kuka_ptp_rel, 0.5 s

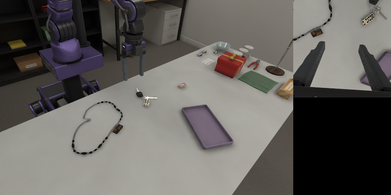R joints -12 16 3 109 -4 52 24, 462 99 966, 6 -3 -100, 12 99 -2, 66. Torso joints 62. Camera 950 -297 1370, -55 54 -64, 66 75 6

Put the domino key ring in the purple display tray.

PTP_REL {A1 -27.41, A2 11.06, A3 -13.60, A4 6.43, A5 -21.78, A6 -16.23, A7 63.95}
GRIP(49.9)
